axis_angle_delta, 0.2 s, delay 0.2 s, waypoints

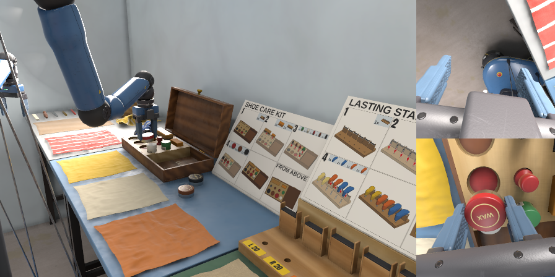R 502 -275 105, 0 0 -100, 71 -71 0, 52. L 519 339 167, 0 0 -100, 0 -100 0, 94. Base. Camera -808 -805 548, 93 20 -31, 21 -98 0

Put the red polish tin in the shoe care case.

right position: 1.6 1.6 -2.4; rotation: 0.21 -0.43 0.88 0.1; gripper: 4.6
left position: 0.0 0.0 0.0
base: 0.0 0.0 0.0
